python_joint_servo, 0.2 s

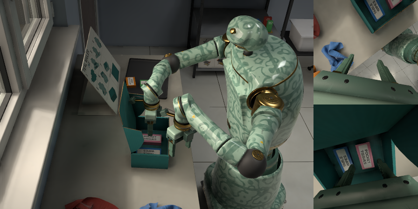R joints 90 -1 -73 75 114 -127 126, 540 53 808, 0 0 -100, -16 -99 0, 66. L joints 110 66 -78 122 144 -127 43, 456 298 919, 0 -1 -100, -85 -53 0, 69. Torso joints 173. Base. Camera 688 1274 1941, -11 -77 -63, -99 11 4
right.servo_j([1.577, -0.015, -1.278, 1.313, 1.997, -2.213, 2.191])
right.gripper.move(0.066)
left.servo_j([1.920, 1.159, -1.363, 2.122, 2.511, -2.213, 0.749])
left.gripper.move(0.069)
torso.move(0.173)
base.move(0.000, 0.000, 0.000)

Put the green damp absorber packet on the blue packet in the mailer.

right.servo_j([1.659, 0.015, -1.314, 1.427, 2.134, -2.240, 2.319])
left.servo_j([1.921, 1.159, -1.363, 2.123, 2.511, -2.213, 0.750])
